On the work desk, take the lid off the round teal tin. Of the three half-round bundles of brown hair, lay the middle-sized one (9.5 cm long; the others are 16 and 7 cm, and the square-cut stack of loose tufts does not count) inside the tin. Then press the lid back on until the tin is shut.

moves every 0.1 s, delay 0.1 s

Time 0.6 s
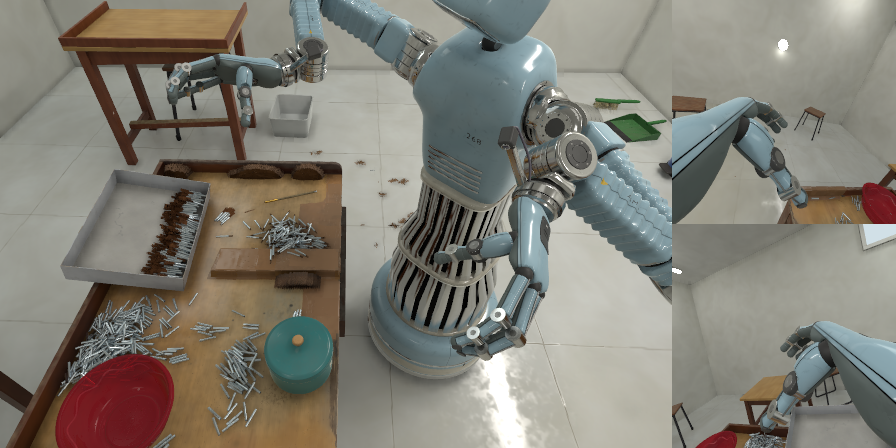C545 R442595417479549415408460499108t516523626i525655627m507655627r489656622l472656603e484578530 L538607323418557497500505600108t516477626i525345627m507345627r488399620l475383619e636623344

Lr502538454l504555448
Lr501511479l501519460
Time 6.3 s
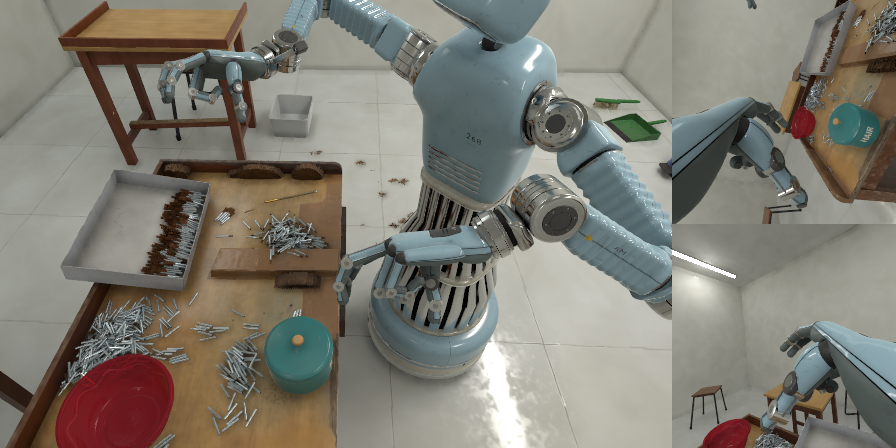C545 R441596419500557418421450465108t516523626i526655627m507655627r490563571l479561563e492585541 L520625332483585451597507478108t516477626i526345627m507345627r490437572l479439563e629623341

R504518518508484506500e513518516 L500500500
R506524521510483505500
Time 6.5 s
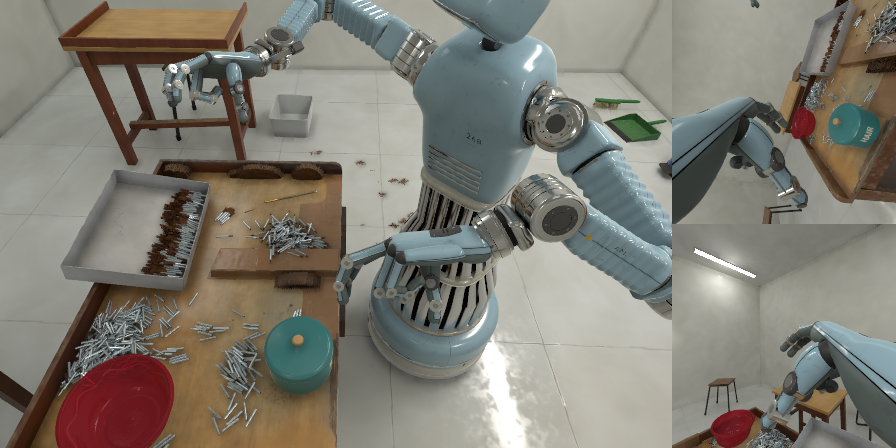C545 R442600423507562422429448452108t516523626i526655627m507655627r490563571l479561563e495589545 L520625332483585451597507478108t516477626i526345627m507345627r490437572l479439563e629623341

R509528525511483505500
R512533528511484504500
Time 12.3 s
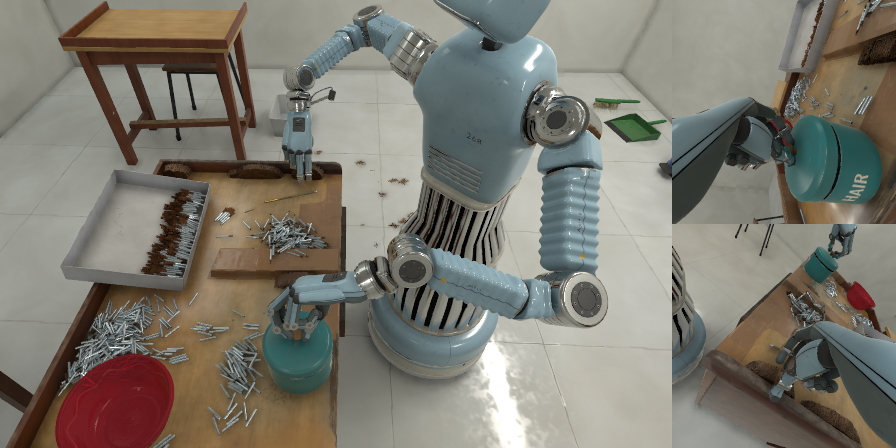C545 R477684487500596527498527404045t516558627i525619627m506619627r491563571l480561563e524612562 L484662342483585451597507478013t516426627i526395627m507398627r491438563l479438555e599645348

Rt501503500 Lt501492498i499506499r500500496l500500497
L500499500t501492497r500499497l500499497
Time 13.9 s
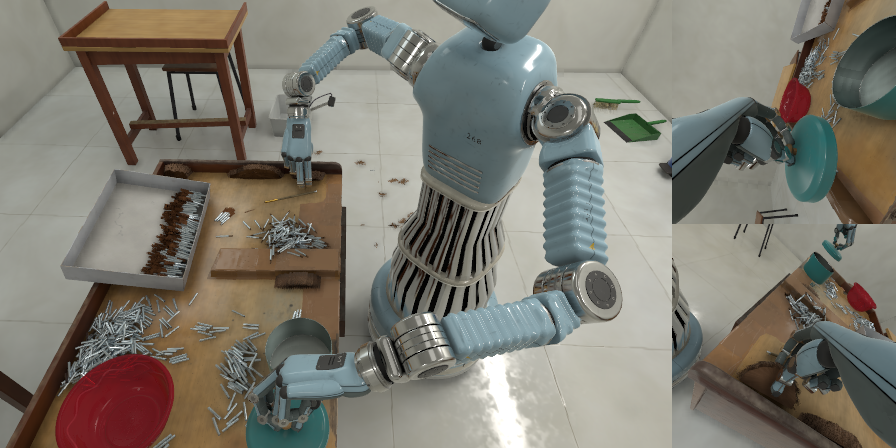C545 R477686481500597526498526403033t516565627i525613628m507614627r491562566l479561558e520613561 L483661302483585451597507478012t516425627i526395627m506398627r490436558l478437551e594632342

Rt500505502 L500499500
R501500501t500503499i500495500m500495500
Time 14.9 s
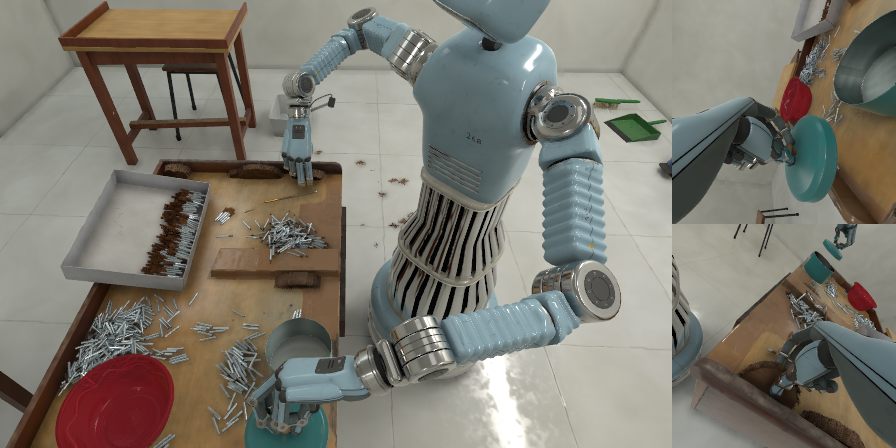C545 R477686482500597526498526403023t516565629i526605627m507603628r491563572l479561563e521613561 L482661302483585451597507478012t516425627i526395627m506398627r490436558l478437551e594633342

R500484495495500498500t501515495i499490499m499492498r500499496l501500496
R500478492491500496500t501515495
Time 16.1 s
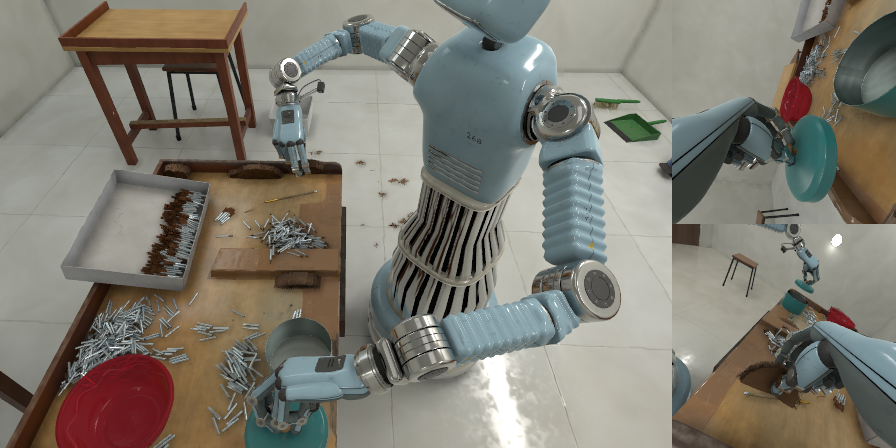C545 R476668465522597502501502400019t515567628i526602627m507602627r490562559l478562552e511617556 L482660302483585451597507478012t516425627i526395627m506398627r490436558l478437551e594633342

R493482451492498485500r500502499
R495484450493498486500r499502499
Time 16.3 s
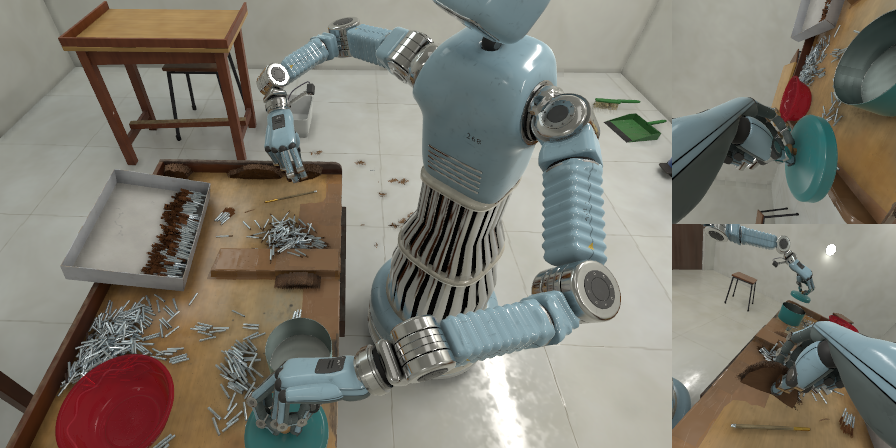C545 R475664454534594498503496400019t515567628i526602627m507602627r491564558l478563551e501617550 L483661302483585451597507479012t516425627i526395627m506398627r490436558l478437551e594633342

R497487449494498489500
R499489450495497492500e466511468
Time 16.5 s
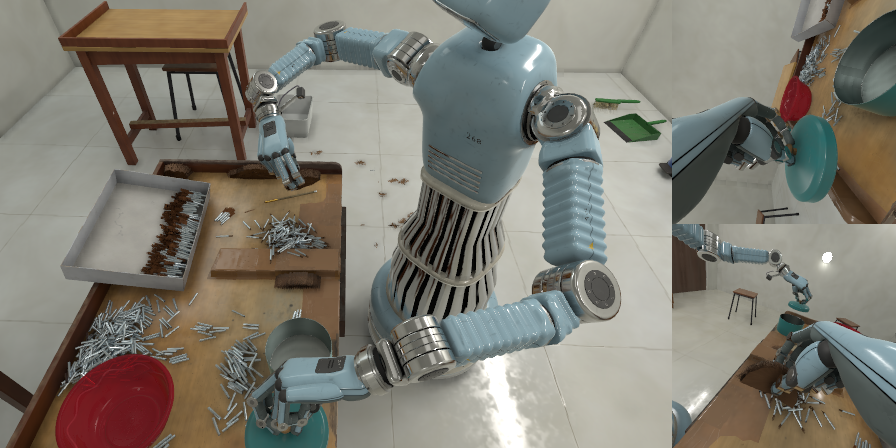C545 R475661443542590495505492400019t515567628i526602627m507602627r490564558l478563551e492618543 L482661302483585451597507478012t516425627i526395627m506398627r490436558l478437551e594633342

R500491450496497494500e469515465 L501499500
R501493449497498495500e472516463
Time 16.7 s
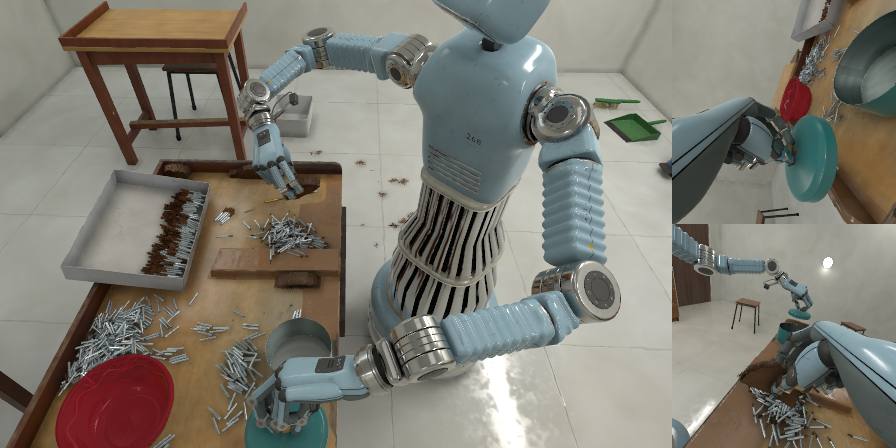C545 R475659432547588494507489401019t515567628i526602627m507602627r490565558l478563551e485621535 L482661302483585451597507478012t516425627i526395627m506398627r490436558l478437551e594633342

R502494448498498496500e474519459
R503496447498497496500
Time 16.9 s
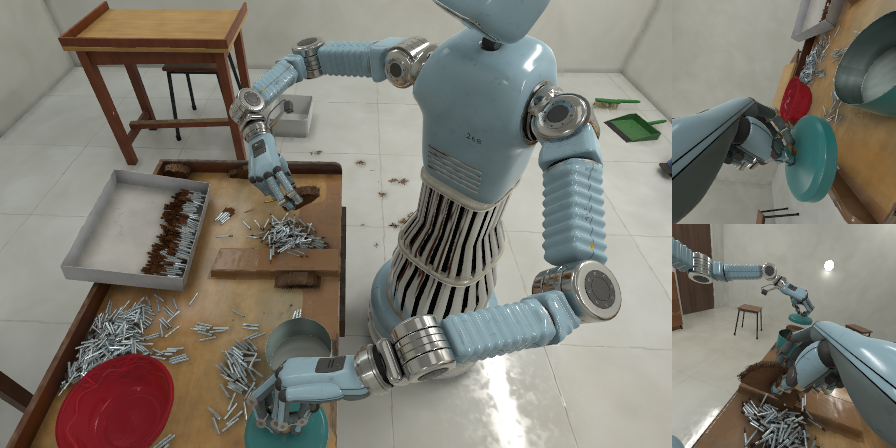C545 R476658420550586494509488401019t515567628i526602627m507602627r490565558l478563551e479625526 L483660302483585451597507478012t516425627i526395627m506398627r490436558l478437551e594633342

R503497446497497496500 L500500500
R504498446497497498500
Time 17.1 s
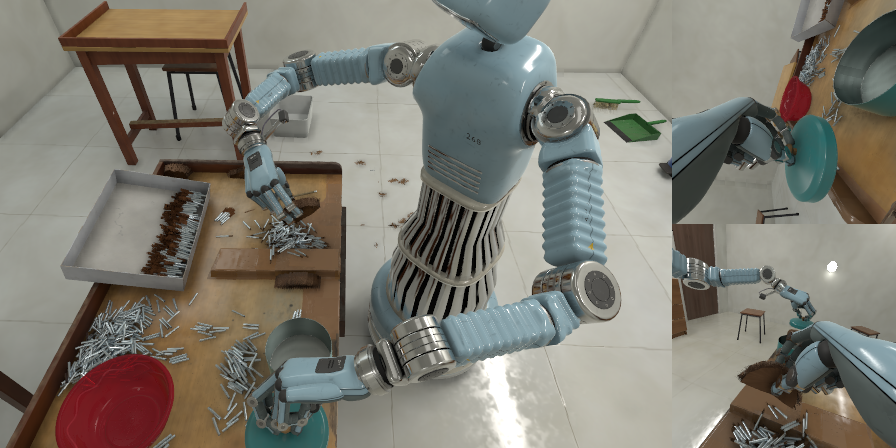C545 R476657408554584495512486402019t515567628i526602627m507602627r490565558l478563551e474629515 L483661302483585451597507479012t516425627i526395627m506398627r490436558l478437551e594633342

R505499447496497501500
R506499447495497506500
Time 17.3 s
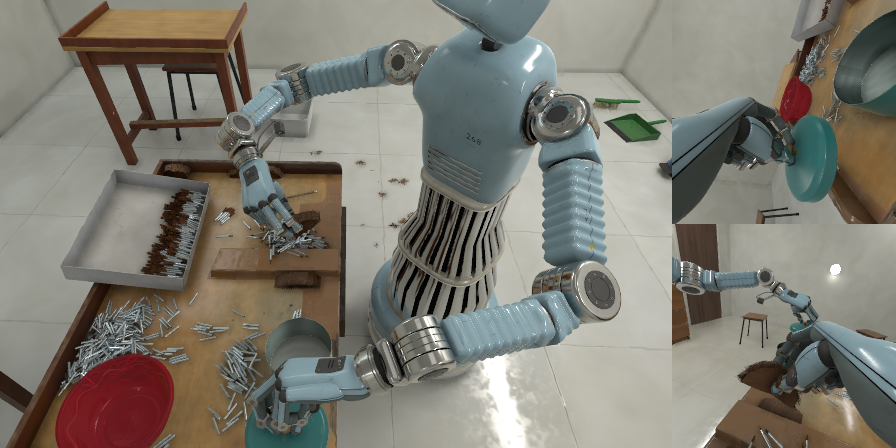C545 R477657397554584494515484402019t515567628i526602627m507602627r490565558l478563551e471632504 L483661302483585451597507479012t516425627i526395627m506398627r490436558l478437551e594633342

R507500447495497511500
R507502447494497514500
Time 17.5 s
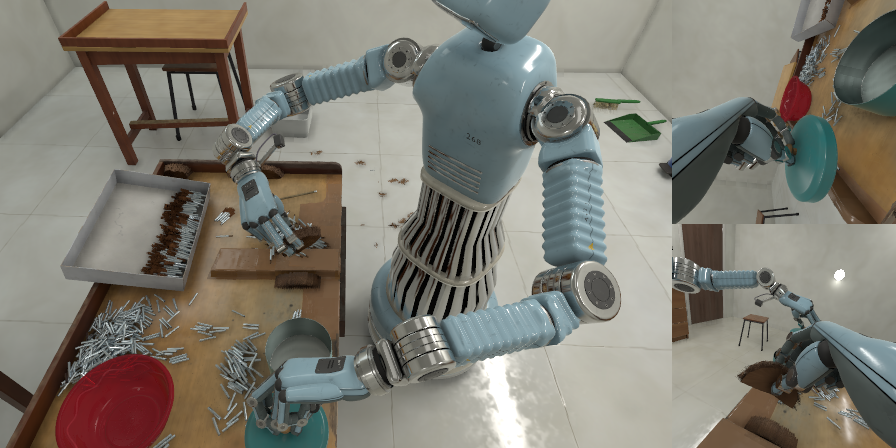C545 R478657385548588493519482403019t515567628i526602627m507602627r490565558l478563551e469633494 L483661302483585451597507478012t516425627i526395627m506398627r490436558l478437551e594633342

R507503448494497515500
R507503451494497515500
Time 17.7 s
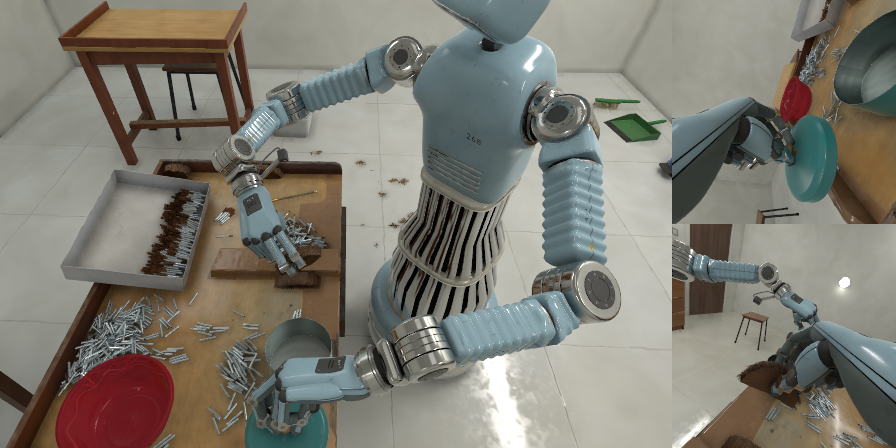C545 R479658373538592491524481405019t515567628i526602627m507602627r490565558l478563551e468634484 L483661302483585451597507478012t516425627i526395627m506398627r490436558l478437551e594633342

R508503453494497515500e503505459
R508505453494497514500e506504458
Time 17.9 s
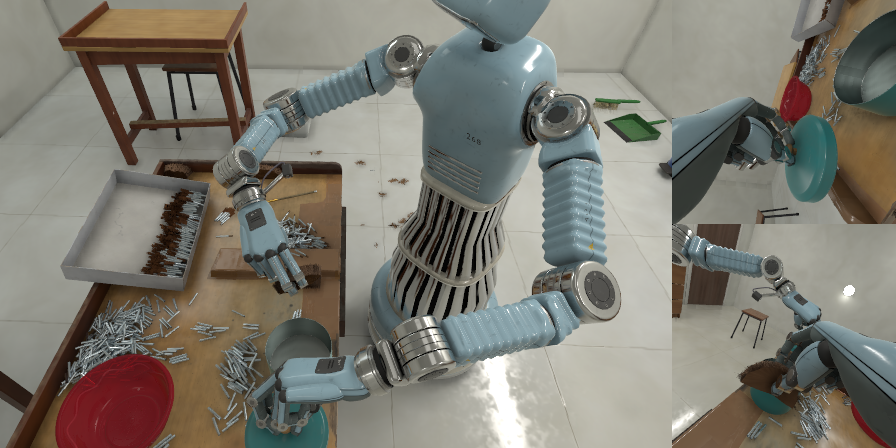C545 R480659363528595488528480406019t515567628i526602627m507602627r490565558l478563551e469634474 L483661302483585451597507478012t516425627i526395627m506398627r490436558l478437551e594633342

R507507453494498514500
R507507457495499514500
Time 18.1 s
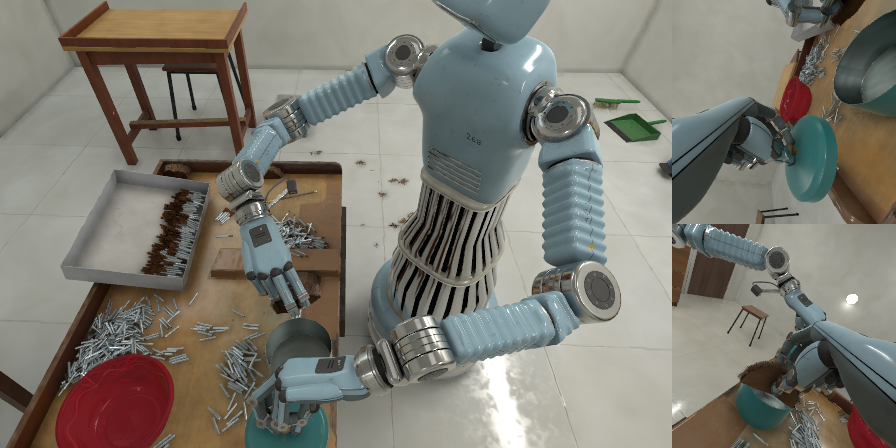C545 R482661350517597484533479408019t515567628i526602627m507602627r490565558l478563551e470634465 L483661302483585451597507478012t516425627i526395627m506398627r490436558l478437551e594633342

R507508465496500513500
R504505479497500508500
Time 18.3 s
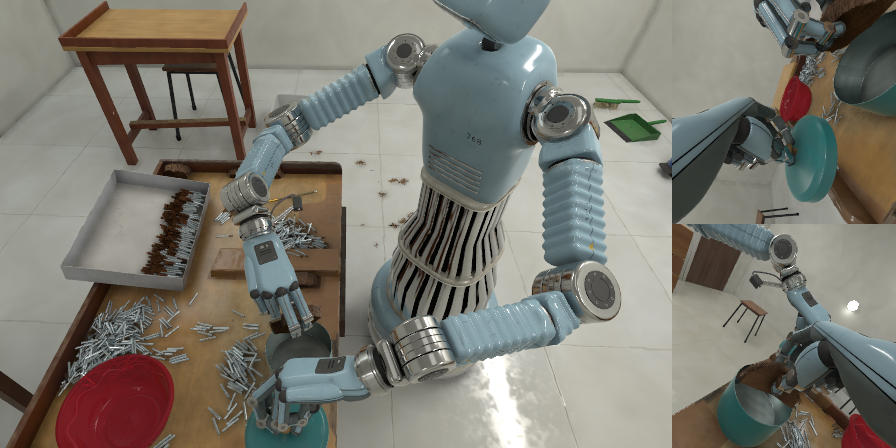C545 R482662344510598482535480408019t515567628i526602627m507602627r490565558l478563551e472634458 L483661302483585451597507478012t516425627i526395627m506398627r490436558l478437551e594633342

hold
hold
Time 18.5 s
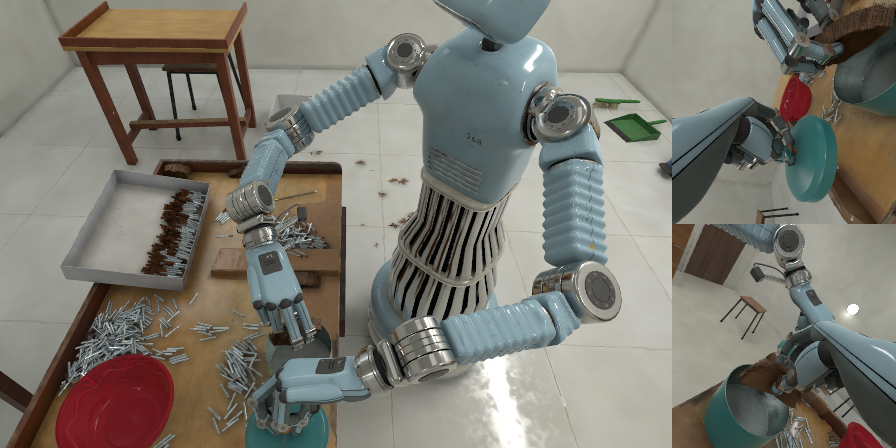C545 R482663342508598481535480409019t515567628i526602627m507602627r490565558l478563551e472634457 L483661302483585451597507478012t516425627i526395627m506398627r490436558l478437551e594633342

hold
R501516501
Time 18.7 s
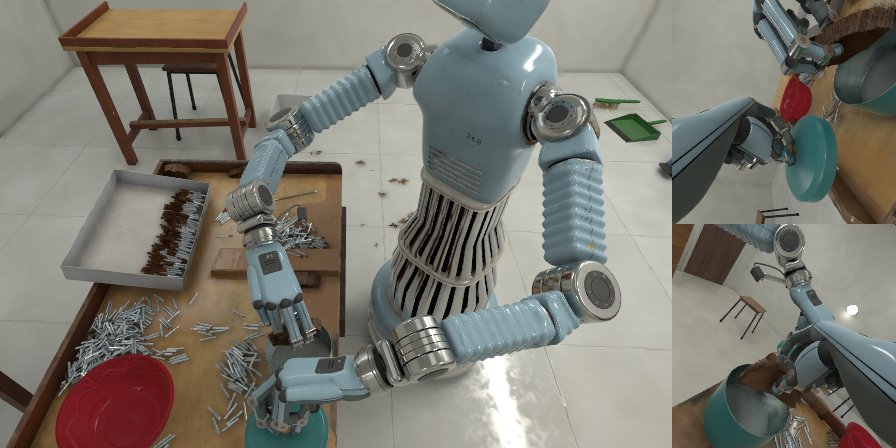C545 R482663342507598481535479409019t515567628i526602627m507602627r490565558l478563551e472634457 L483661302483585451597507478012t516425627i526395627m506398627r490436558l478437551e594633342

R501532501
R501536501
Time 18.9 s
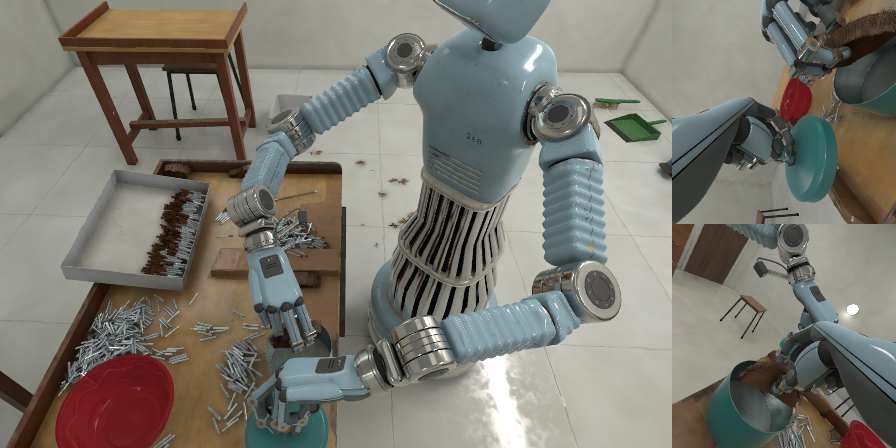C545 R482670342508598481535479409019t515567628i526602627m507602627r490565558l478563551e474637457 L483661302483585451597507478012t516425627i526395627m506398627r490436558l478437551e594633342

R501532501
R501525500 Lt501493498i499507498m500504498r500499499
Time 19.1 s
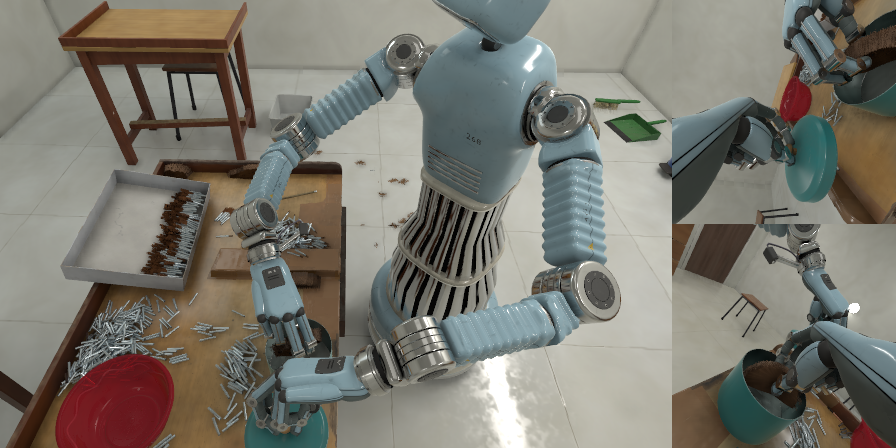C545 R483677342508598481535479409019t515567628i526602627m507602627r490565558l478563551e476641457 L483661302483585451597507478012t516425627i526395627m506398627r490436558l478437551e594633342

R500516500t502513496
R501508500t501510498i499497499m500498499r500500502l501500502
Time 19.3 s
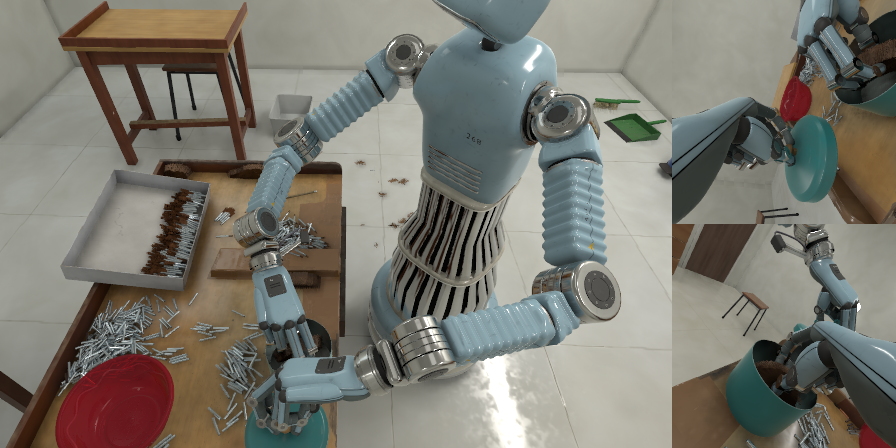C545 R483681342508598481535479409019t515567628i526602627m507602627r490565558l478563551e477643457 L483661302483585451597507478012t516426627i526396627m507399626r490436558l478437551e594633342

Rt501503500i499506500m500506500r500500505l502499507
R500499501t501498499i499511500m500512500r501497510l501499507
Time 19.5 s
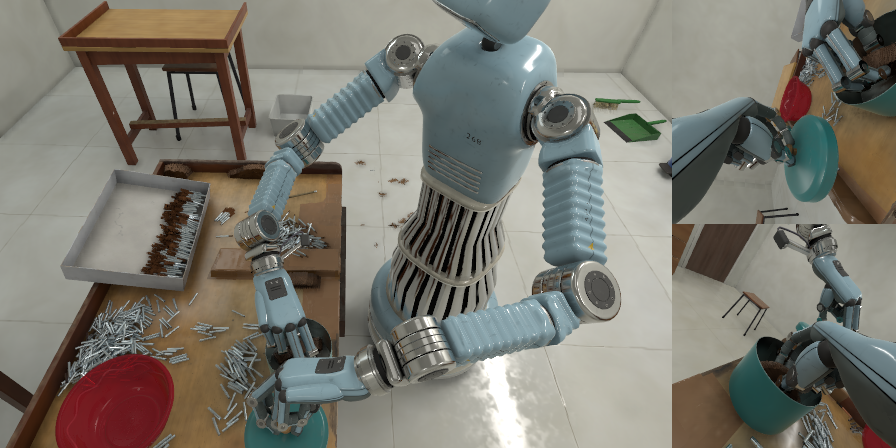C545 R483682342508598481535479409022t515566629i526605628m507605627r490564560l478562554e477643457 L483661302483585451597507478012t516426627i526396627m507399626r491435558l478437551e594633342

Ri499510500m500510500r500499510l501499508
Ri500507500m500507500
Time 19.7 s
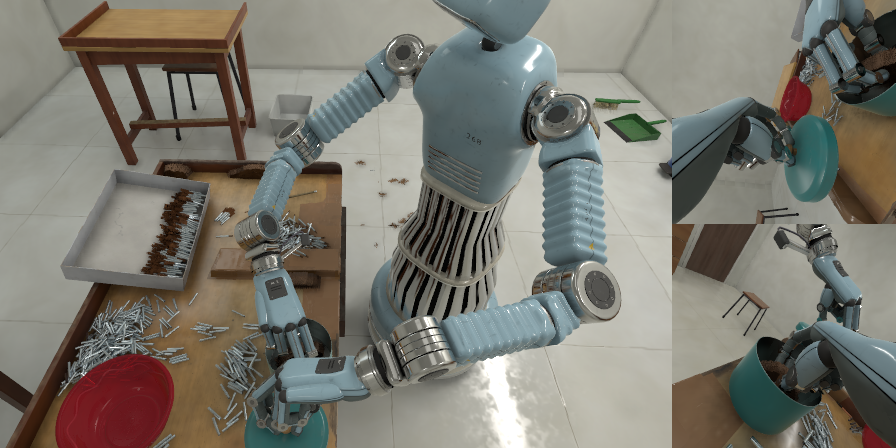C545 R483682342508598481535479409031t516566628i525613628m507613627r491562568l479561559e477643457 L483661302483585451597507478012t516426627i526396627m507399626r491435558l478437551e594633342

Ri500502500m500502500r500500503l501500504
Rt500496499r500500502
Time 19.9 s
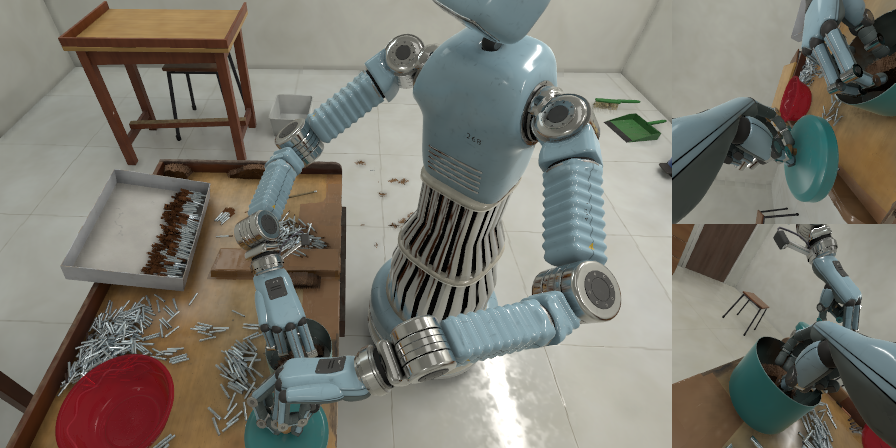C545 R483682342508598481535479409036t515563628i525615628m507615627r490563571l479561562e477643457 L483661302483585451597507478012t516426627i526396627m507399626r491435558l478437551e594633342

Rt501501498l501500501
hold
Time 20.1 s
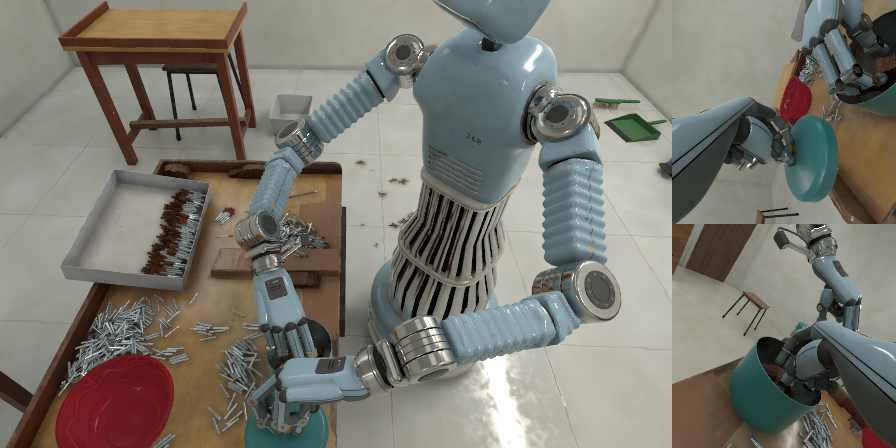C545 R483682342508598481535479409037t516561628i525615628m507615627r490563571l479561563e477643457 L483661302483585451597507478012t516426627i526396627m507399626r491435558l478437551e594633342

hold
hold
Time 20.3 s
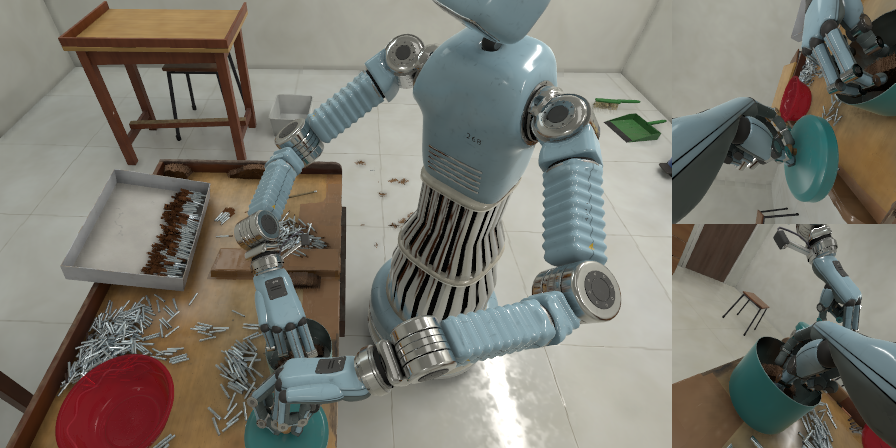C545 R483682342508598481535479409035t516564627i525615628m507615627r490563572l479561563e477643457 L483661302483585451597507478012t516426627i526396627m507399626r491435558l478437551e594633342

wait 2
R500492500
R500482500
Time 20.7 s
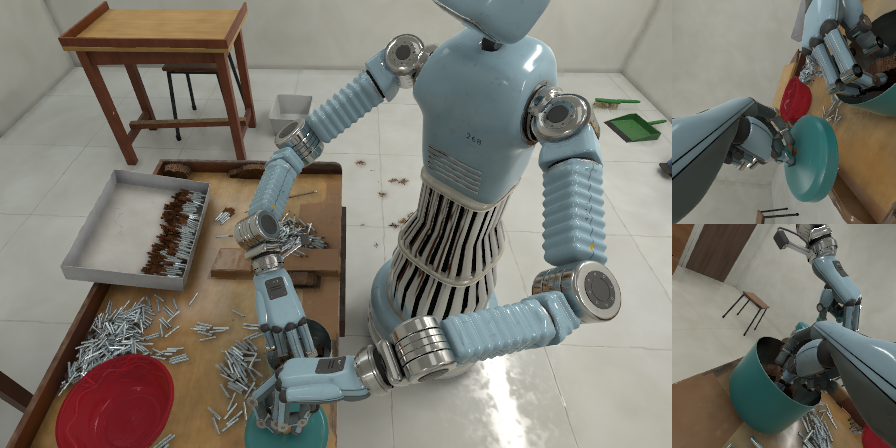C545 R483682342508598481535479409035t516564627i525615628m507615627r490563572l479561563e477642457 L483661302483585451597507478012t516426627i526396627m507399626r491435558l478437551e594633342

R501470500
R501461502
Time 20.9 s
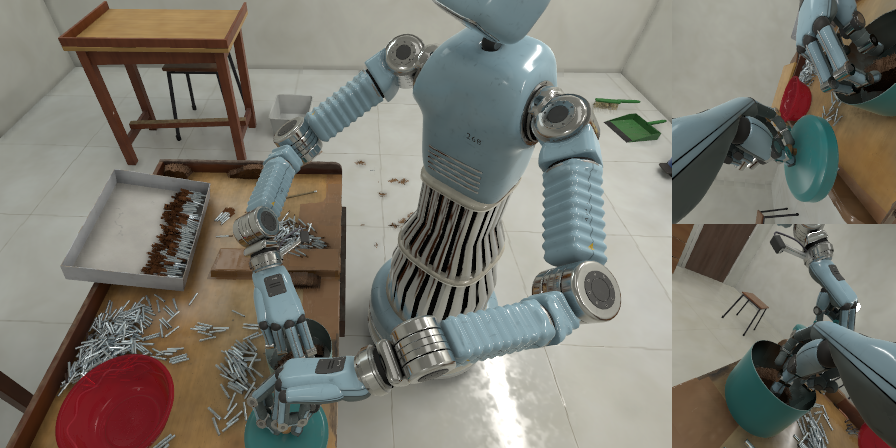C545 R483677342507598481535479409035t516564627i525615628m507615627r490563572l479561563e475639457 L483661302483585451597507478012t516426627i526396627m507399626r491435558l478437551e594633342

R497460506500501499500
R493466513500502497500
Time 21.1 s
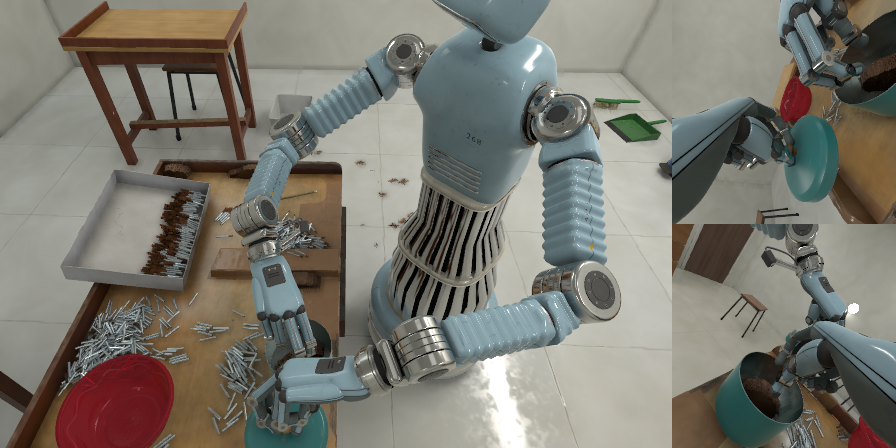C545 R482667343508598481535479409035t516564627i525615628m507615627r490563572l479561563e472635459 L483661302483585451597507478012t516426627i526396627m507399626r491435558l478437551e594633342

R487476524499504493500
R481485535499506489500t500494501i500506500m500505500 L500499503
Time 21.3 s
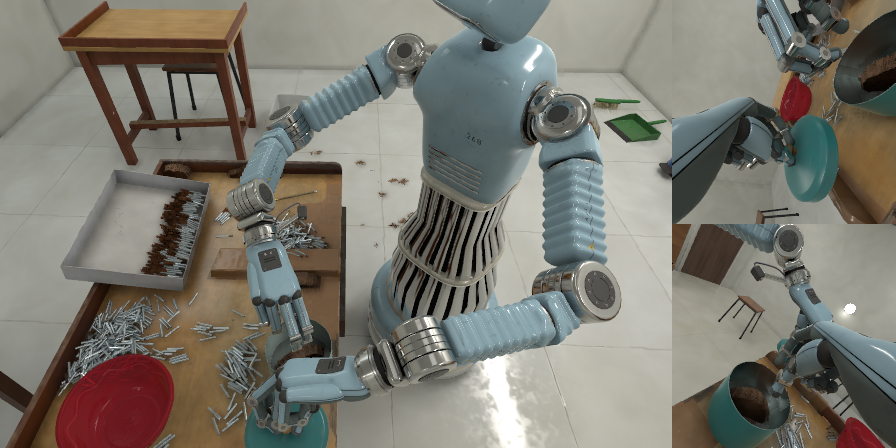C545 R481660346510598480532478408035t516564627i525615628m507615627r490563572l479561563e470633464 L483661302483585451597507478012t516426627i526396627m507399626r491435558l478437551e594633342

R478491542499507488500t500482501i500517500m500517500 L500499516
R477494544498507488500t500474500i500524499m500526501 L501500530500500499500
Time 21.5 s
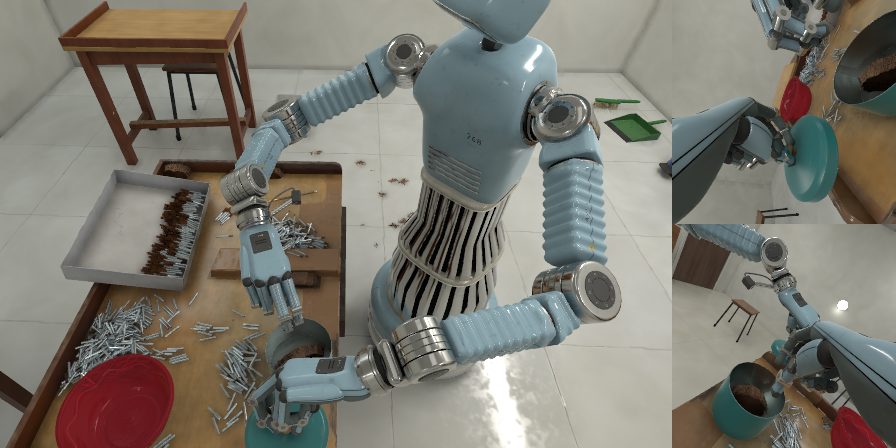C545 R476658355517596479525475407042t516560627i525619628m507618628r490563572l479561563e468634474 L482661303483585451597507478012t516426627i526396627m507399626r491435558l478437551e595633342

R477494545498507487500t500472500i500529499m500528499e502508543 L502500536
R476494545499508487500t500478499i500519500m500522499e505507542 L501500536500500499500
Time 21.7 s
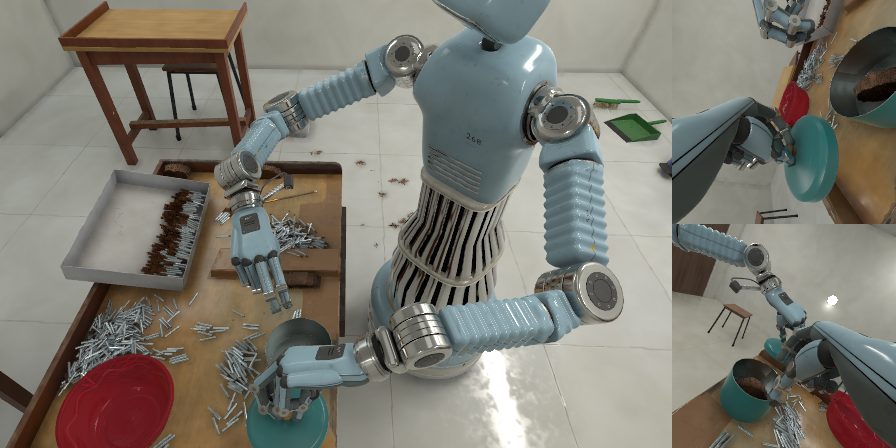C545 R471656364525594476517471406078t516543628i526637628m507637629r490563572l479561563e469635484 L483661311483585451597507478012t516426627i526396627m507399626r491435558l478437551e597635342

R476495545500508487500t500486499i500511500m500513499 L501500535501500498500
R476495545499507487500t500491499i500506500 L501500536
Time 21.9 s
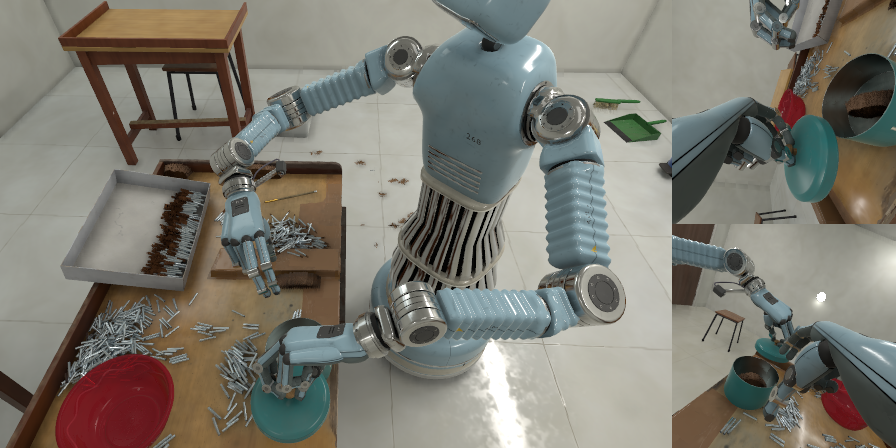C545 R466655374532591473508469405106t516529628i526650628m507652628r490563572l479561563e470636493 L483661319484586451597506478012t516426627i526396627m507399626r491435558l478437551e598637343

R476495545499507487500 L501501536500500499500
R478496542499507488500t500498499 L501500536500500499500
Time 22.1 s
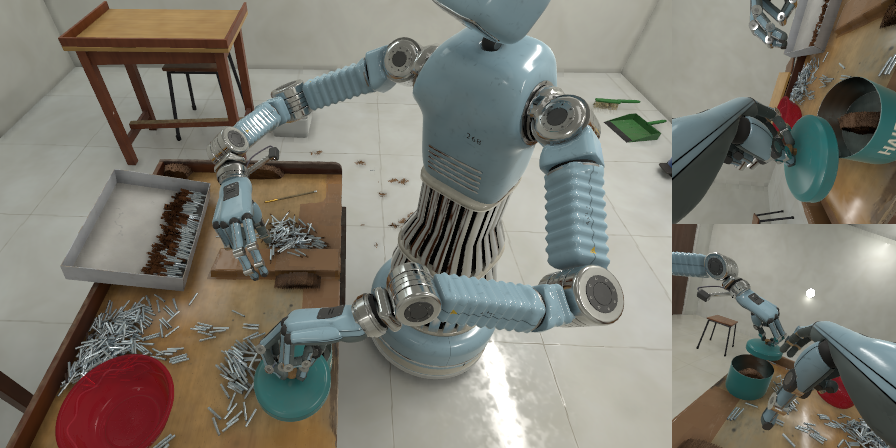C545 R461653384539587471500468405108t516524627i526654628m507655627r490563572l479561563e472636501 L483661327485586451598505479012t516426627i526396627m507399626r491435558l478437551e598639344

R487497526499504493500t500499499 L501500536
R496500508500501497500 L501500533500501498500
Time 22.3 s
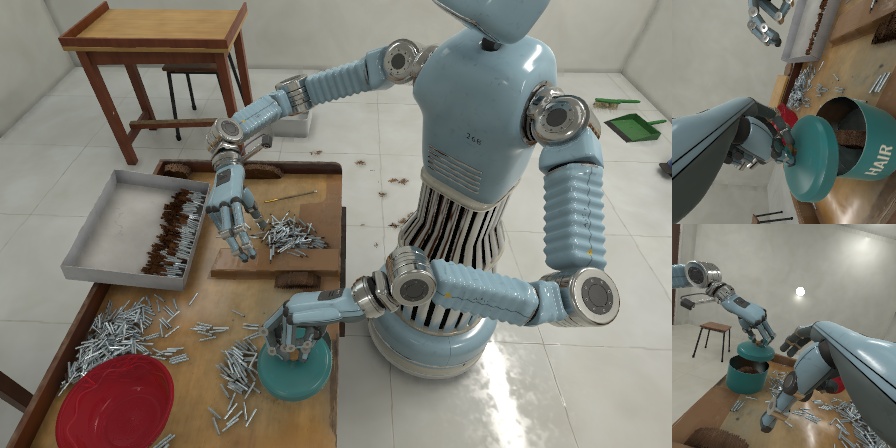C545 R457652392544584468492468406108t516523627i526655627m507655627r490563572l479561563e473636507 L483661335486586451598504479012t516426627i526396627m507399626r491435558l478437551e598641346

R499501500 L501500520
L500499507501500500500
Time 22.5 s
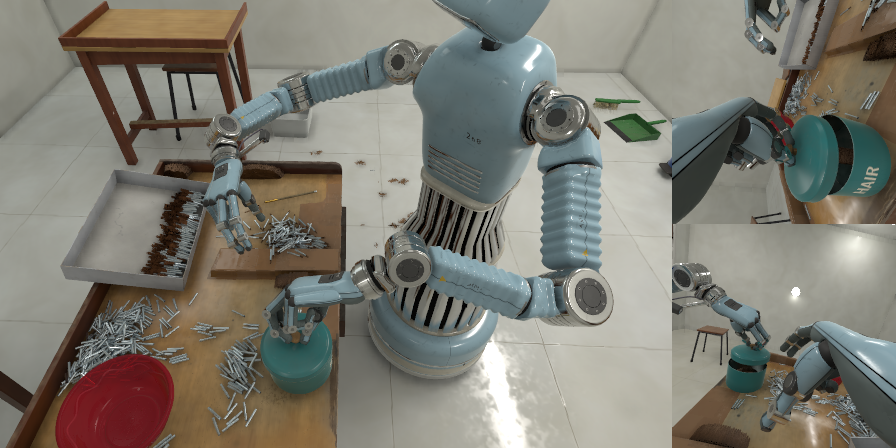C545 R456652393546583468492468406108t516523626i526655627m507655627r490563572l479561563e473636506 L483661342487586451598503478012t516426627i526396627m507399626r491435558l478437551e597642346

hold
L500500499
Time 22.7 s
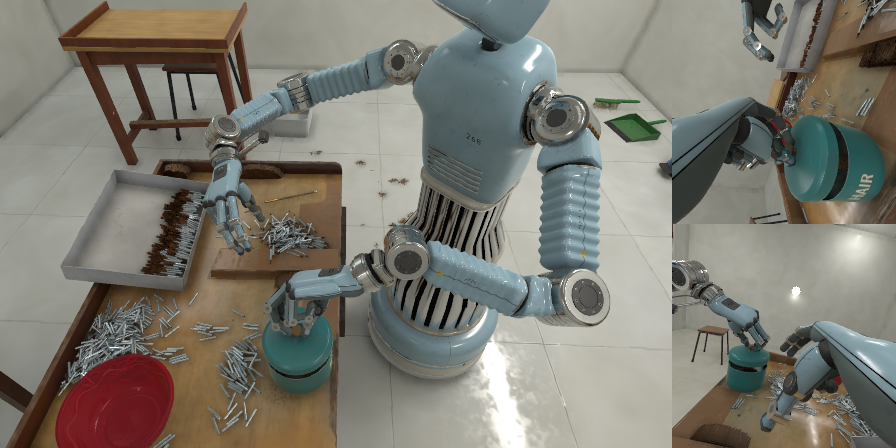C545 R456652393546583468492468406108t516523626i526655627m507655627r490563572l479561563e473636506 L483661343487586451598503479012t516426627i526396627m507399626r491435558l478437551e597642346

L500501499
L500507499500500499500
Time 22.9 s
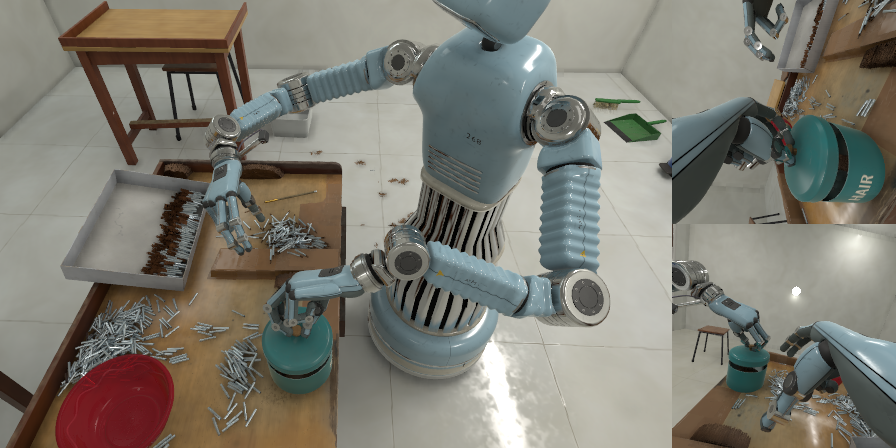C545 R456652393546583468492468406108t516523626i526655627m507655627r490563572l479561563e473636506 L483662342487586452598503479012t516426627i526396627m507399626r491435558l478437551e597642346

R501499500 L499513499501500498500
L499515499501500498500
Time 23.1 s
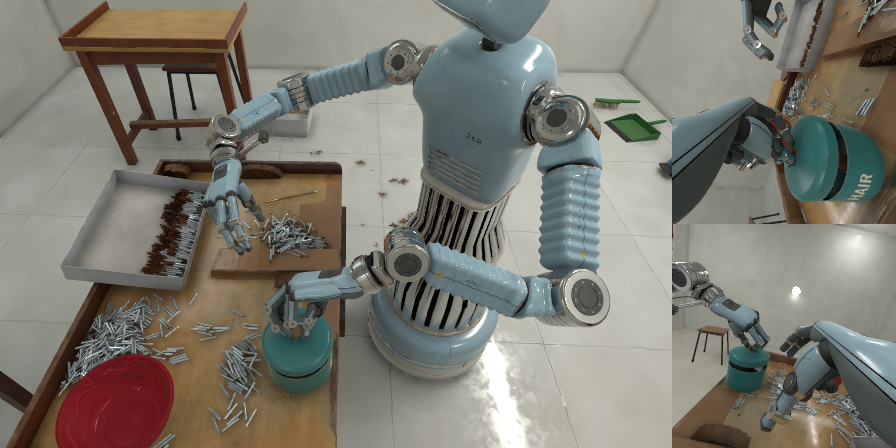C545 R456652393546583468492468406108t516523626i526655627m507655627r490563572l479561563e473636506 L483664342487587452598502479012t516426627i526396627m507399626r491435558l478437551e597643347

L500513500
L500511501
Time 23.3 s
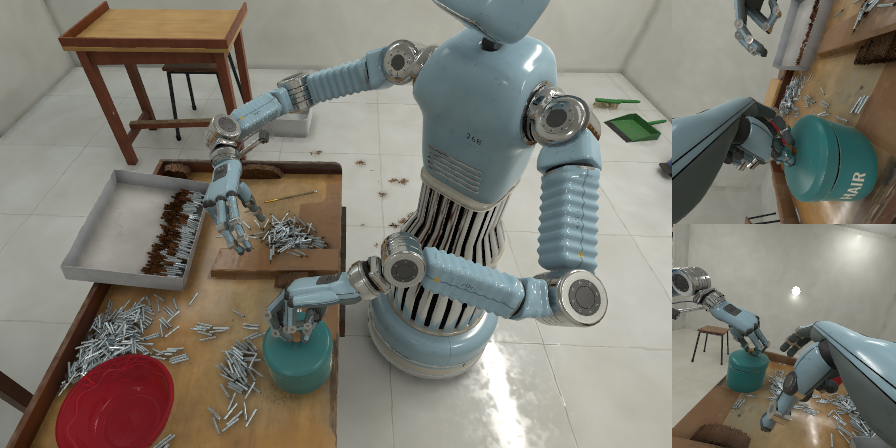C545 R456652393546583468492468406108t516523626i526655627m507655627r490563572l479561563e473636506 L483667342489587452598501479012t516426627i526396627m507399626r491435558l478437551e597644347

L500509500
R500500500 L500508500
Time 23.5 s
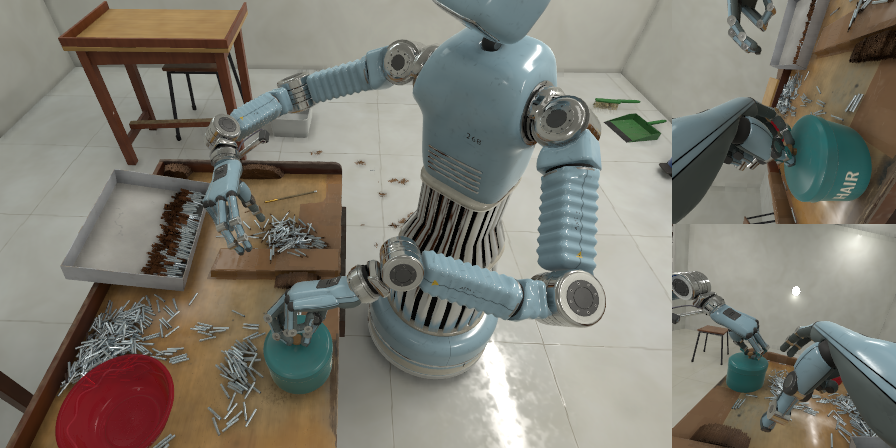C545 R456652393546583468492468406108t516523626i526655627m507655627r490563572l479561563e473636506 L483669342489587452598501479012t516426627i526396627m507399626r491435558l478437551e597645348

L500509500
L500509500
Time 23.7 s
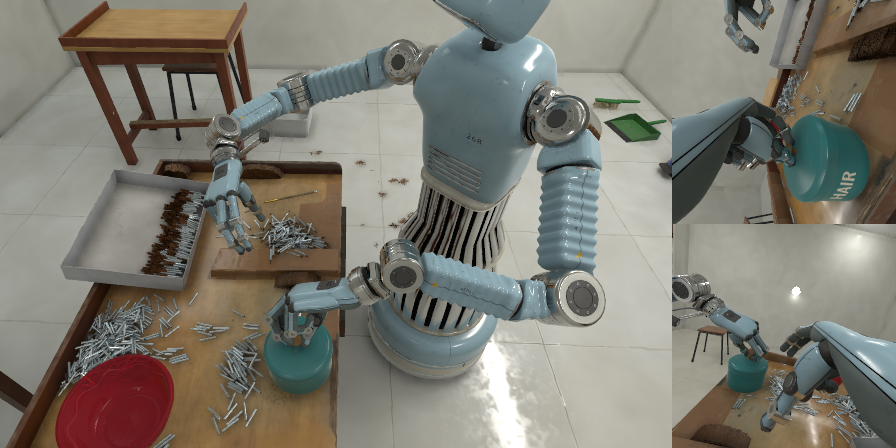C545 R457652393546583468492468406108t516523626i526655627m507655627r490563572l479561563e473636506 L483670342488587452598502479012t516427627i526397626m507399626r491435558l478437551e597645348

hold
hold
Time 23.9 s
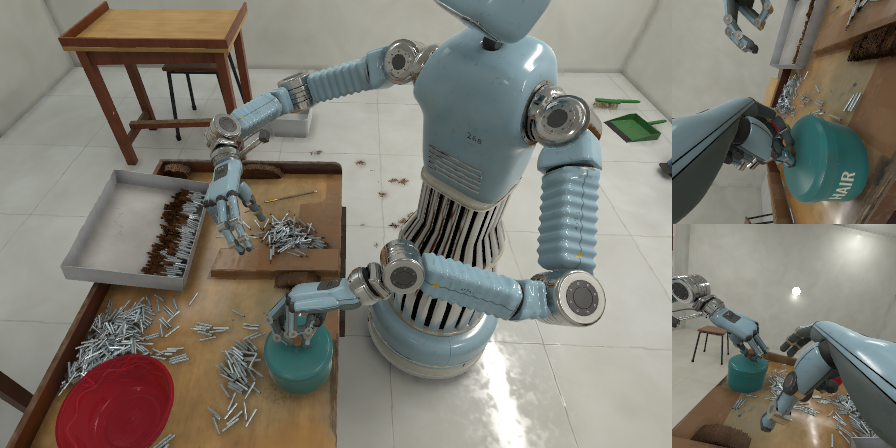C545 R457652393546583468492468406108t516523626i526655627m507655627r490563572l479561563e473636506 L483670342488587452598502479012t516427627i526397626m507400626r491435558l478437551e597645348

L500507500t501495499i499502500m500501500
L500505500t501500500i500500501m500501500
L500504499t500502500i500498500m500498500
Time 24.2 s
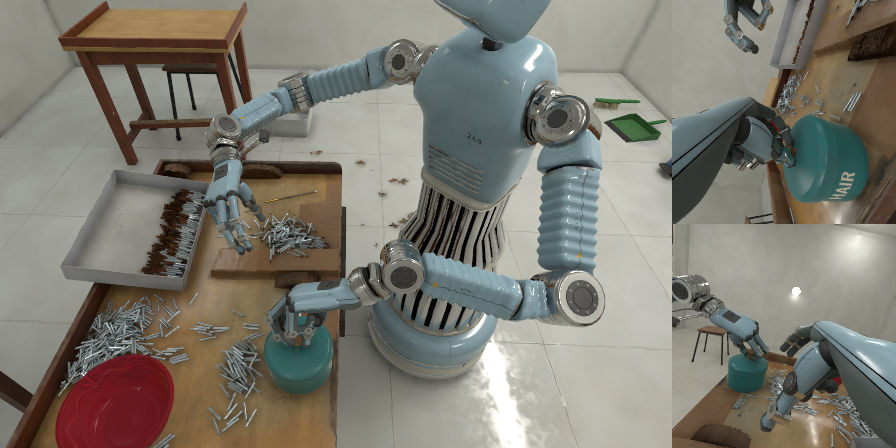C545 R457652393546583468492468406108t516523626i526655627m507655627r490563572l479561563e473636506 L483670342488587452598502479013t516428628i525397626m506399626r491435558l478437551e597645348

L501503499t500505500i500495500m500495500
L501502499t500506501i500488501m500488501r500500502l500500502
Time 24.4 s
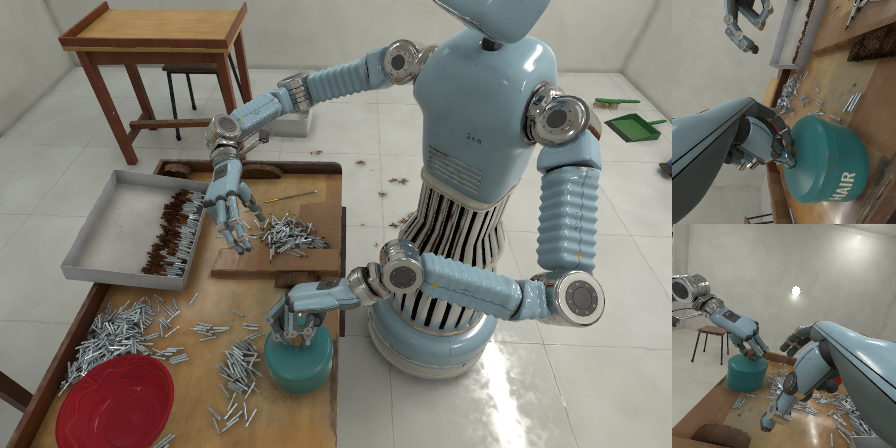C545 R456652393546583468492468406108t516523626i526655627m507655627r490563572l479561563e473636506 L483670342488587452598501479016t516430628i525397625m506398626r491435558l478437551e597645348

L500499500t501510499i501482502m500485501r500504505l501502507
L500493500t500508500i501481502m500490501r500501508l501501504
